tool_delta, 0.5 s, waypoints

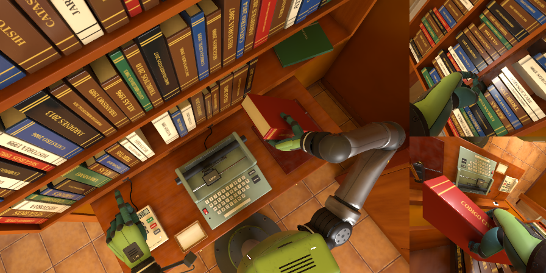R 189 828 310, -37 30 88, -36 83 -43, 40, tips 17 22 124, 21 77 126, 4 76 126, -12 74 122, -28 84 109. L -246 726 35, -44 58 69, 31 81 -49, 0, tips 33 -78 95, 29 -110 122, 5 -40 64, -10 -38 59, -22 -37 55. Camera 2252, -5 95 31, 100 6 0

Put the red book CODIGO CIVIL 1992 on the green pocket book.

R608453532516489467485t491526492i499480496m500490497r500496499l500501500 L500500499500500500500t500499501i500500500m500500501r500500500l501500500
